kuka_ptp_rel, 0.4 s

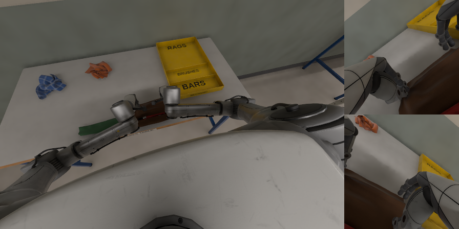R joints 26 34 -65 121 0 -89 80, 514 -97 841, 3 3 -100, 100 -7 3, 54, tips 13 15 133, 26 86 136, 6 85 136, -11 43 71. L joints 27 35 -67 120 -3 -82 77, 518 77 839, 9 -4 -100, -99 7 -9, 0, tips 18 -44 134, 26 -50 134, 6 -51 134, -11 -46 60. Torso joints 785. Base. Camera 113 -19 1462, 41 -14 -90, -31 -95 0

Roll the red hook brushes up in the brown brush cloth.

R: PTP_REL {A1 0.48, A2 -0.21, A3 0.71, A4 -0.50, A5 1.83, A6 0.09, A7 -0.39}
R: GRIP(52.1)
R: SET_thumb({thumb_x -0.1, thumb_y 1.3, thumb_z 1.1})
R: SET_index({index_x -0.3, index_y -1.4, index_z -0.6})
